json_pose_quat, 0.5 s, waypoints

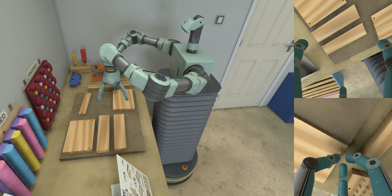R 513 -223 92, 0 0 -100, 0 -100 0, 13, tips 0 -15 145, 12 7 146, -12 7 146. L 517 199 325, 0 0 -100, 0 -100 0, 142, tips 0 82 147, 71 -41 147, -71 -41 147. Base. Camera 484 946 900, -16 -76 -63, -99 16 6
{"right": {"position": [0.513, -0.223, 0.092], "rotation": [0.002, -1.000, 0.001, -0.001], "gripper": 0.013, "thumb": [0.000, -0.015, 0.145], "index": [0.012, 0.007, 0.146], "middle": [-0.012, 0.007, 0.146]}, "left": {"position": [0.517, 0.199, 0.325], "rotation": [0.000, -1.000, 0.000, 0.001], "gripper": 0.142, "thumb": [0.000, 0.082, 0.147], "index": [0.071, -0.041, 0.147], "middle": [-0.071, -0.041, 0.147]}, "base": [0.000, 0.000, 0.000]}

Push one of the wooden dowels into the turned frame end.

{"right": {"position": [0.512, -0.231, 0.082], "rotation": [0.002, -1.000, 0.001, 0.000], "gripper": 0.017, "thumb": [0.000, -0.017, 0.146], "index": [0.014, 0.008, 0.146], "middle": [-0.014, 0.009, 0.146]}, "left": {"position": [0.517, 0.198, 0.325]}}
